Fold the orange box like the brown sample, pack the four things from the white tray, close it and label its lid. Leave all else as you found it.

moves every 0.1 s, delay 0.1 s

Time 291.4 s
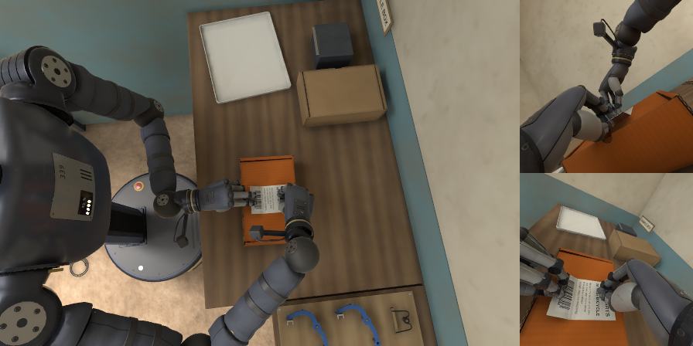C576 R516703283480595523526482595000t516546623i524550625m506547621r490543557l478541552e468676193 L494702280584553511447585493000t515460624i523448624m506447624r490457556l478458551e415713349

Rl500500499 Lt500504500i500495500m500495500
Ri495482491r500500499 Lt500506500i500494501m500493501r500501502l501502502
Lt500507500i501495501r500502506l500501503
Lt500508501i501496501r500501504l501502506
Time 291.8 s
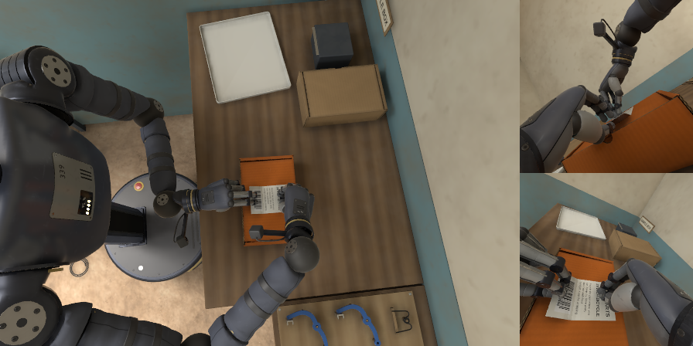C576 R516702283480595523526482595000t516546623i523550625m506546621r489543556l478542551e468676193 L494702280584553511447585493007t515464623i523442624m506442625r490457556l478458551e415713349

Rt504528484i495484492m499489495r500501499l500501499 Lt499508501r500501503l500501503
Rt502520490i496489495m499493498r500501498l500501498 Lt499508502r500500502
Rt501512494i498493497m499497500r500501498 Lt499509502i500499500l500500502
Rt500503498i500497499m500501502r500501498l500501498 Lt499509502r500500502
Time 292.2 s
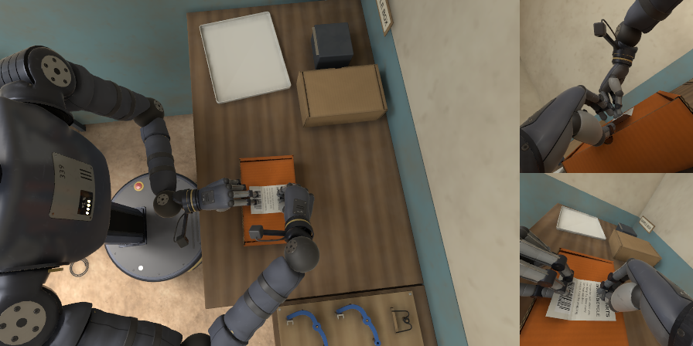C576 R515702283480595523526482595000t515546623i523550625m505546621r490544555l477542550e468676193 L494701280584553511448585493012t515466623i524439625m506439625r490459561l478460556e415713349

Rt499497500i501500500m500504503r500500499l501500500 Lt499509502r500500502
Rr500499502l501499502 L500503499t499510502r500500502l500500502
Rt500506498i499497499m500501502r500498504l502498504 L497502499r500500502
Rt501520491i496490495m500494498r500498505l501498504 L495501499
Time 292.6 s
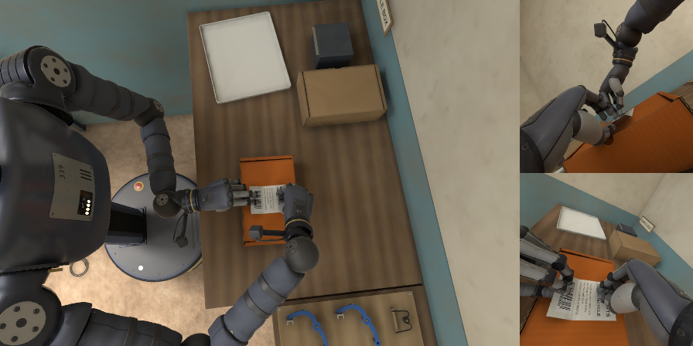C576 R515702283480595523526482595000t516543623i525551626m505547621r490544554l478542549e468676193 L494701280584553511448585493014t515467624i524438625m506439625r490459564l478460558e415713349

Rt504531483i494483492m499488495r500499502 L492500498t499510501r500501501l501501501
Rt504531482i494483491m499488494r500501500l500501500 L490499497t499510501r500501501
Rt504528484m499491496r500501498l500501499 L489498497t498509501
Rl500501498 L491498498
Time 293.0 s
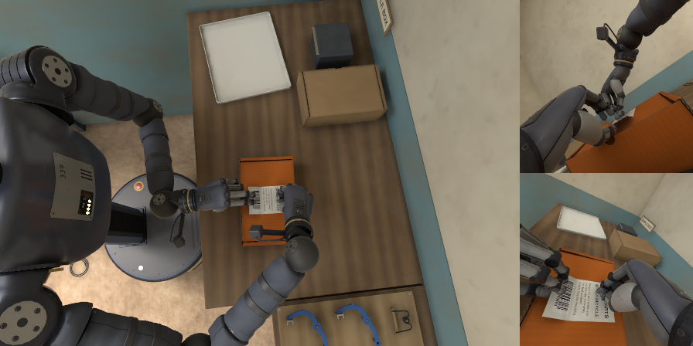C576 R515703283480595523526482595000t517548621i524552626m506543619r490542558l478541553e468677193 L492700280584553511448585493017t515471624i524438625m506439625r490460566l479461560e413714349

Ri494480491 L490498499501500500500t499504501
Rm499493498 L488497498t500502500e497500501
Ri494481491r500501499 L487497498t500499500
Rt502519489i495486494m499496500r500501498l500501498 L489496498t501494499
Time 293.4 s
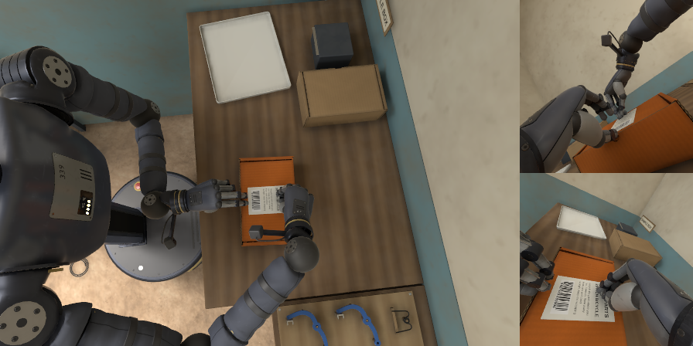C576 R515703283480595523526483595000t517550621i525550626m505542619r490543557l478542551e468677193 L486699279584553511448585494023t514476625i524438625m506439625r490460566l479461560e411714349

Rt501512494i496491496m499500502 L493498499t501493499
Rt499503498i497496499m499504505r499501498
Rt497495501i498501501m499508506r499501498l500501499
Rt498493501i499500500r500500501l501499501
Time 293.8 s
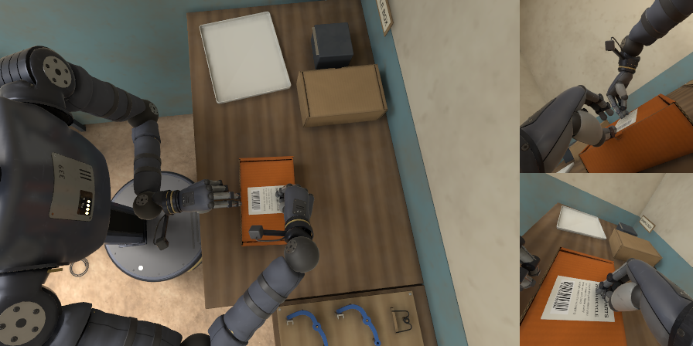C576 R515703283480595523526483595000t516550621i526551626m505541619r490544554l478543549e468676193 L483698279584553511448585494016t515469624i524438625m506438625r490460566l479461560e410715348

Rr500499503l501498503
Ri500499500r500498504l501498504
Ri500501500r500498504l501499504 L502501499
Rt497496501m499509507r500499503 L503501499
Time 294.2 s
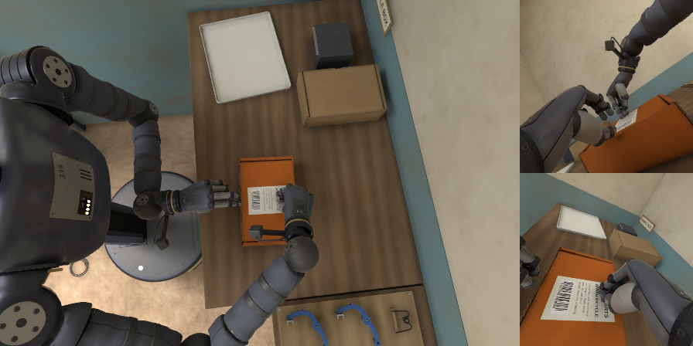C576 R515703283480595523526483595000t516546621i525550626m505541619r490543557l478541551e468676193 L483698279584553511448585494016t515469624i524438625m506438625r490460566l479461560e410715348

hold
Rl500500501
Ri500499500 L501501499
Rt498496501
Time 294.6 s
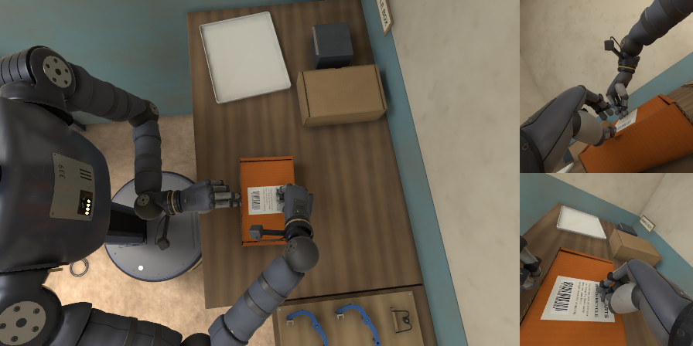C576 R515703283480595523526483595000t516546621i526552626m505541619r490542560l478541554e468676193 L483698279584553511448585494016t515469624i524438625m506438625r490460566l479461560e410715348

Rm498509507 L503500500499500504500t500496500i500504500m501505500
L507498502499501511500
L510497502499502516500t500496500i500504500m500505500
Rm498509507 L511496502499503518500t500496500i500504500m500506500e510499492
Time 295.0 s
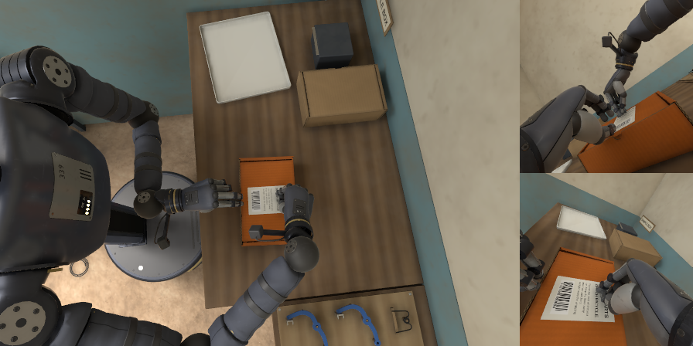C576 R515703283480595523526483595000t516546621i526552626m505541619r490542560l478541554e468676193 L485698279579561510439579494009t515466624i524441625m507443625r490460566l479461560e410715347

L511496502498503519500t500496500i500504500m500505500e513498490
Rt498496501 L512496503498502519500t500496500i500504500m500505500e514497488
L513497503498502519500t499496500i500505500e516496486
L513499503499502519500t499496500i500504500
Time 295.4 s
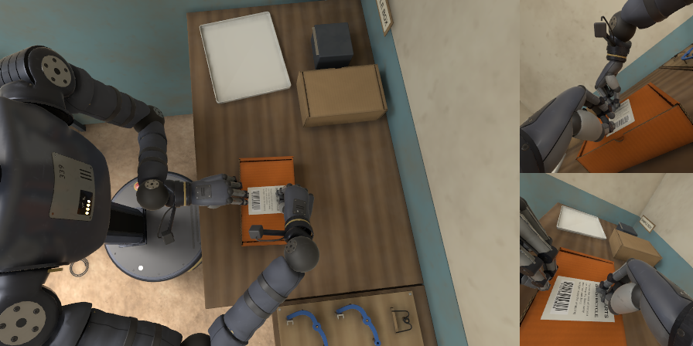C576 R515703283480595523526483595000t516546621i526552626m505541619r490542560l478541554e468676193 L488697280559580505420559494000t516461624i524446625m506448626r490460566l479461560e415714343

L515502502499502516500t500498500i500501500
Rm498510507 L518508501499502510500t501490496i499504498m499505497r500500499l500499499
L518513501t503478490i497510495m499511493r500500497l500500497
L514514501500500501500t503475488i497512495m499513493l501500497
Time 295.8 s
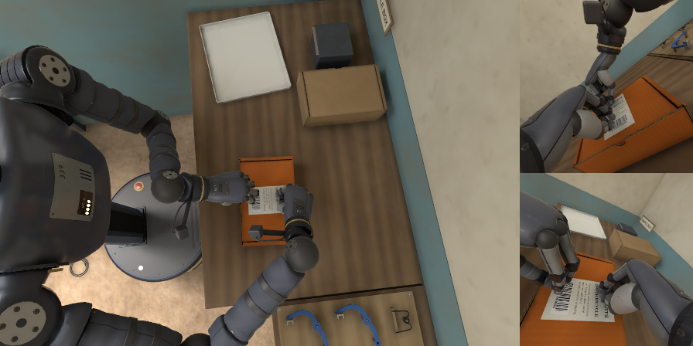C576 R515703283480595523526483595000t516546620i526552626m505541619r490542560l478541554e468676193 L494699281543590502410543496000t515457624i524449625m506450625r490460565l479461559e421712338

L509512500t502485494i498507497m499508496r500500497l501499497
Rt499496501 L504511500t500494498i499503499m499503499r500500497l501499497
L502510500t500501500i499500500m501499501r500500497
L501511500i500501500m500499500r500500497l500500498
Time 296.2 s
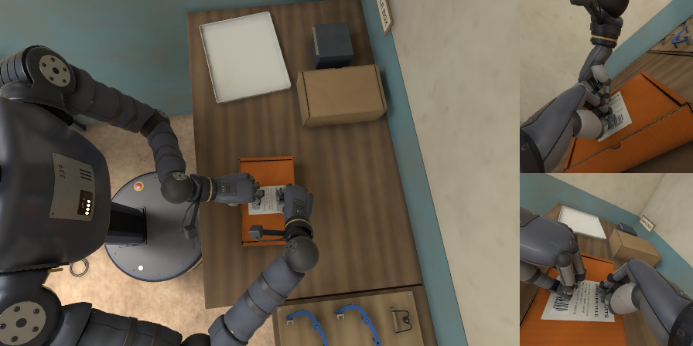C576 R515703283480595523526483595000t516546620i526551626m505541619r490542560l478541554e468676193 L497703281543590502410543496000t516455623i524448625m506451625r490460561l479460555e421712339

L502512500t501489495i498508497m499506496r500499498l500499498
Rt499496500 L502512500t503478488i496515493m498513492
Rm498509506 L503511500t505472483i495518491m498517490r500499499
Lr500499498l500499498
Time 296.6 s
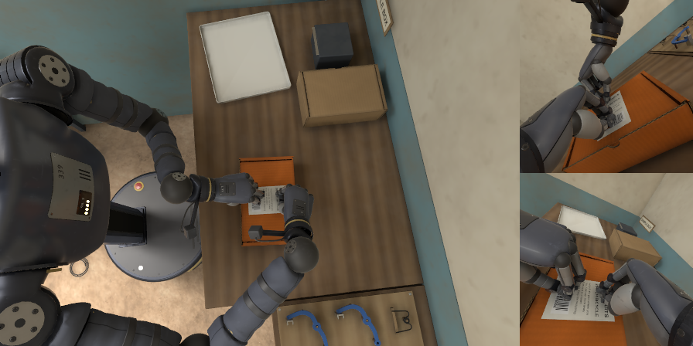C576 R515703283480595523526483595000t516545620i526551626m504542620r490542560l478541554e468676193 L497704282544590502410544496000t517452621i524448625m508450624r490459559l479459553e420713340

Rt499496501 Lm496515492
Li496518491
Ri499498499 Lt503473485i496519491m497516492r499499499
R501504498t499494502i500501500m497511507r500499501l501499501 L501504500t503478488i497515493m498512494
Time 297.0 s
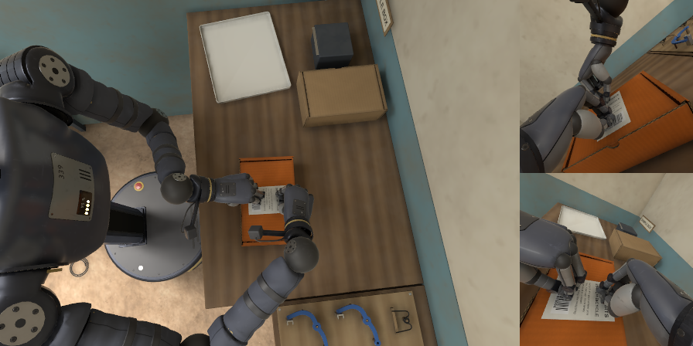C576 R515703283480595523526483595000t516544620i526551626m504542620r490542560l478541554e468676193 L497704281544590502410544496000t516451621i523448625m507451623r490459557l479458552e420713340

R501495498t498482503i501512502m497522508r500499503l500500502 L501494501t501500498i501497499m500495500r500500503l500500502
R501484496500501501500t498470503i501523502m496532507r500499505l500500502 L502481505500501502500t499526504i502480501m501476502r500501504l501502504e513494499
R499474492500503499500t499471502i500524501m499532504r500499505l500500502 L502469511500503502500t499532504i501476501m501470502r500502508l501502507
R495472480499505497500t500482500i500517499m502520499r500500502l500500502 L502469524501507504500t499532503i500482500m500476501e519488515
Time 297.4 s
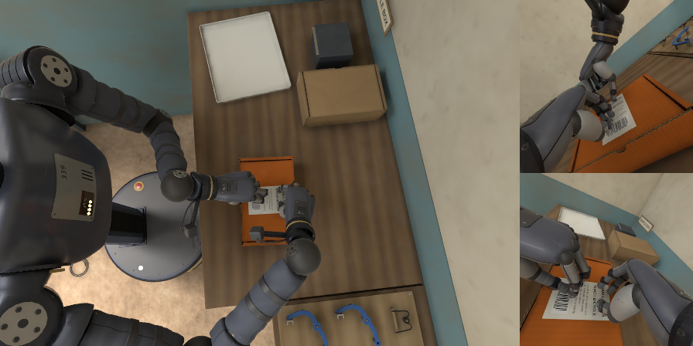C576 R516698282480595523527483595028t515523623i527566628m501567627r490540564l478540556e468675192 L498699282542591502409542497009t516462623i525437626m507438625r490459560l479460554e422712339

R492476465498509495500t500493500i498511498r500500502 L504474539501511507500t500518500i499488499m499488500l500501504e521481541
R492481455497511494500m502503499r500500501 L507478549501514509500r500500502e518477554
R492483453496512494500t500500501i498503499m502501499l501500501 L508479553502515510500t500503500e511477551
R491483453497512494500 L506479552502515509500e506478545
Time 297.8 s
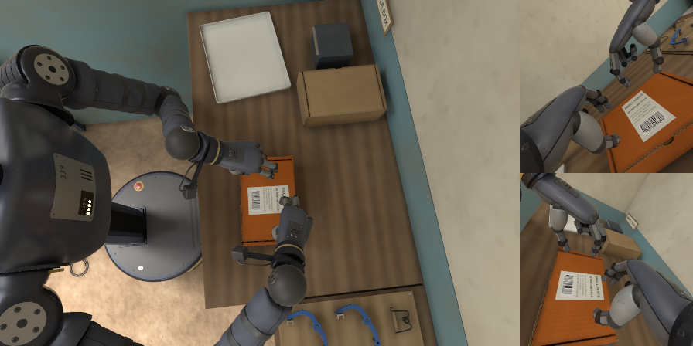C576 R513689266490597521539484591054t515512623i525581626m504581626r490540566l478540558e463671178 L499688299532595497406532513051t515486624i524421625m506420625r490460566l479461559e430705353

R490483453497512494500t500501501 L505478551501515509500e504477541
R491483453497511494500m501500500l500499501 L505481545501514508500
R492484455497511494500 L504485536501511507500
R493487461497510495500i500499500m501499500 L503491523501507505500
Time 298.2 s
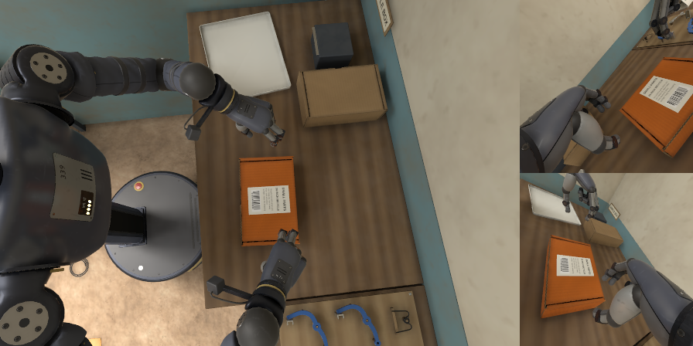C576 R510681246503598518552483583054t515512624i524581626m505581625r490540566l479540559e451664160 L501679320520598494408520533052t515487624i524420625m506420625r490460566l479461559e432695371

R494489469497508496500 L501496510500503502500
R496493479498505497500
hold
R500500498
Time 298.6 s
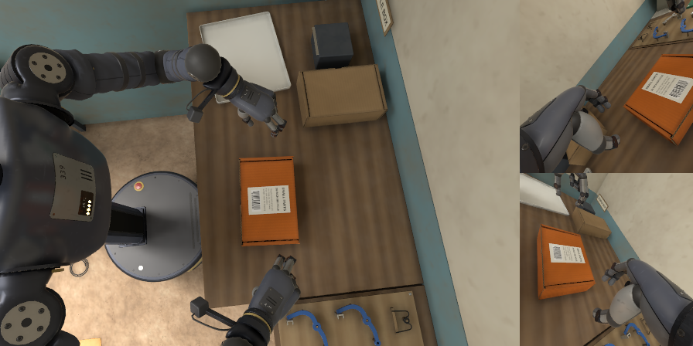C576 R508677234511598514560482578053t515513624i524580626m506581625r490540566l478539559e440657151 L502678324516598494409518537052t515487624i524420625m506420625r490460566l479461559e433692375

hold
hold
hold
hold
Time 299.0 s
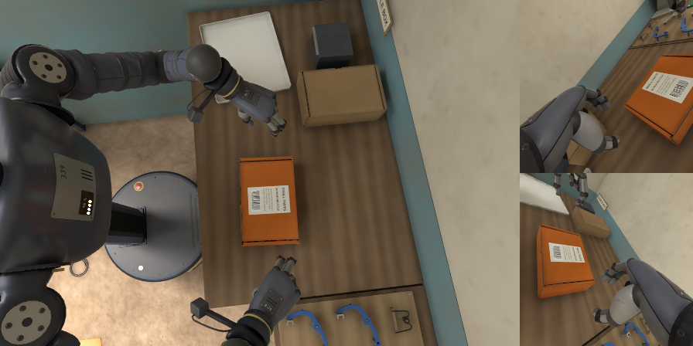C576 R508677234510598514560483578053t515513624i524580626m506581625r490540566l478539559e440657150 L502678324516598494409518537052t515487624i524420625m506420625r490460566l479461559e433692375

L499500500
hold
L499500501
hold
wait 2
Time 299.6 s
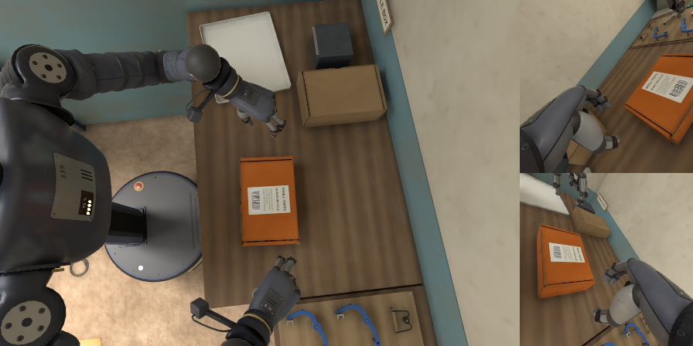C576 R508677234510598514560483578053t515513624i524580626m506581625r490540566l478539559e440657151 L501678324516598494409518537052t515487624i524420625m506420625r490460566l479461559e432692375

hold
hold
hold
hold
